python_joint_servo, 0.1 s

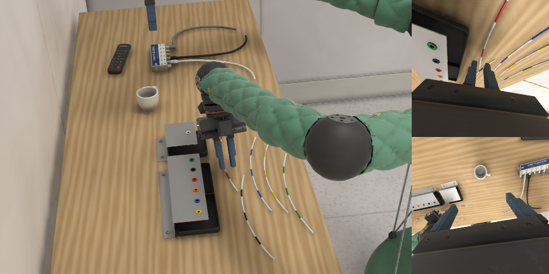R joints 100 36 -71 82 95 -115 48, 860 -220 298, 0 0 -100, 0 -100 0, 110. L joints 110 29 -110 107 100 -100 -8, 710 108 46, -8 42 -90, -99 -16 1, 17. Torso joints 454. Camera 838 1412 1101, -5 -80 -60, -99 10 -5
right.servo_j([1.746, 0.623, -1.237, 1.424, 1.650, -2.016, 0.840])
right.gripper.move(0.110)
left.servo_j([1.917, 0.507, -1.924, 1.860, 1.752, -1.754, -0.136])
left.gripper.move(0.017)
torso.move(0.454)

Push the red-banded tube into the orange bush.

right.servo_j([1.745, 0.624, -1.237, 1.426, 1.650, -2.015, 0.841])
left.servo_j([1.900, 0.504, -1.941, 1.866, 1.734, -1.730, -0.126])
torso.move(0.455)
